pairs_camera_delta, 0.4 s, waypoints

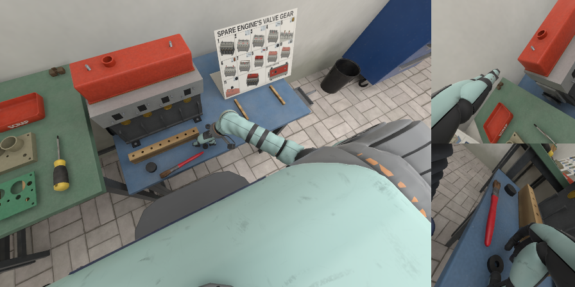R -48 11 738, -3 39 92, -99 9 -8, 24, tips 13 14 90, 13 65 91, 6 37 62. L -476 -54 301, -4 40 92, 23 90 -38, 25, tips 46 -87 63, 22 -120 81, 4 -129 86. Base. Head -25 63. Camera 1395, 3 -39 -92

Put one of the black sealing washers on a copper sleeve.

R: position x=+0 y=+4 z=+12 rotation rx=+0.0 ry=+0.3 rz=+0.4 grip=+1 thumb thumb_x=+0 thumb_y=+0 thumb_z=+0 index index_x=+0 index_y=+0 index_z=+0 middle middle_x=+0 middle_y=+0 middle_z=+0 | L: position x=+0 y=+0 z=+0 grip=-1 thumb thumb_x=+0 thumb_y=+0 thumb_z=+0 | base forward=+0 left=+0 turn_left=+0.0
